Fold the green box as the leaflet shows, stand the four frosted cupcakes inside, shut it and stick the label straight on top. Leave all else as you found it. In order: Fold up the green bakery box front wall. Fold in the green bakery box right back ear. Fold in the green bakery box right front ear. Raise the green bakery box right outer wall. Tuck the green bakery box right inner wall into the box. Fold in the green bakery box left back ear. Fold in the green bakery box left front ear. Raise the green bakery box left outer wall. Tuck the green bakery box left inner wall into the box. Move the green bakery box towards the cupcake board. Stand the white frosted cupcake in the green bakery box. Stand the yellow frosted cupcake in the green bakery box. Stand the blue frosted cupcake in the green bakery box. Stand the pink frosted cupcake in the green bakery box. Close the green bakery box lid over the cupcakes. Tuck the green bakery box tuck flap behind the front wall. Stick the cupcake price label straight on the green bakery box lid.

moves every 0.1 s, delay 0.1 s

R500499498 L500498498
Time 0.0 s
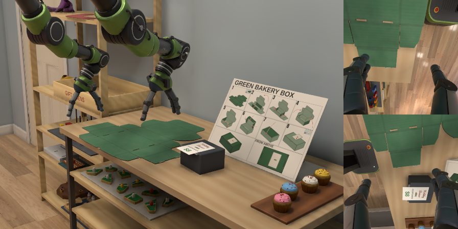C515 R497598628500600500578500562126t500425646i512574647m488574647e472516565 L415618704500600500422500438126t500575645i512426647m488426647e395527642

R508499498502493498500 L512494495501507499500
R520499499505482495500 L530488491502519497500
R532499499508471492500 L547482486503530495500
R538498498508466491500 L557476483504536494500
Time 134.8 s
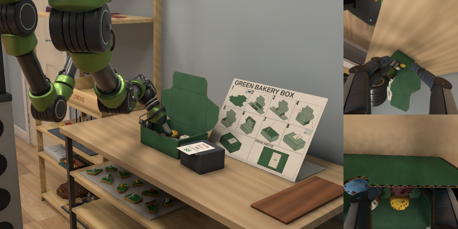C515 R498636665516597518426500568043t500470645i512530647m488529646e464572581 L445591697542585468534518592044t500531646i512470646m488470647e395596635

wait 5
R501499498500499500500
R501498497500498500500t500501500i500499500
Rt500498500i500502500m500502500
R500496498t500497500i500503500m500503500
R500489498t500495500i500505500m500505500
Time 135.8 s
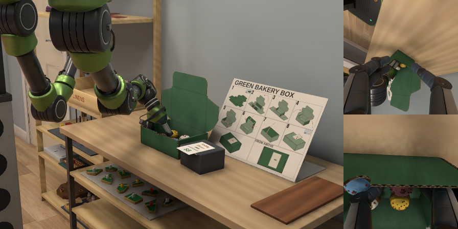C515 R498636665516597518426500567043t500470646i512530647m488529646e464573581 L445591697542585468534518592044t500531646i512470646m488470647e395596635

R500479498t500493500i500506500m500506500
R500465499i500504500
R500454499
R499448499
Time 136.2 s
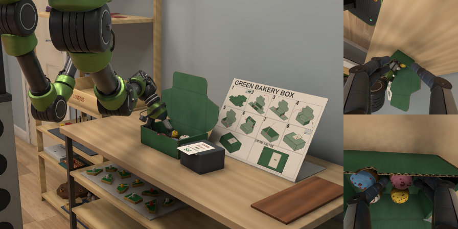C515 R498631665516597518425500566056t500463646i512536647m488535646e464573580 L445591697542585468534518592044t500531646i512470646m488470647e395596635

R501446498500498499500
R507441500498491497500
R515434501496482495500
R521427502494476493500
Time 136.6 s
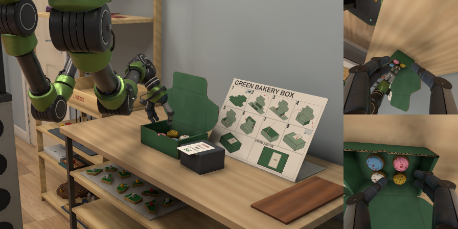C515 R498613665516597518423501564058t500462646i512537647m488536646e464573581 L445591697542585468534518592044t500531646i512470646m488470647e395596635

R523424501493474492500
R522424499493473491500
R523423499493472490500
R527425500492470490500
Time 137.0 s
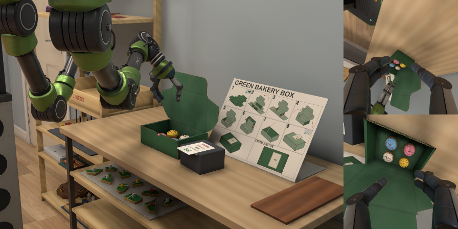C515 R505589666519597516409511540058t500462646i512537647m488536646e466569584 L445591697542585468534518592044t500531646i512470646m488470647e395596635

R533429504491468490500
R543440510490466493500
R552452517490463495500
R561468523491462498500
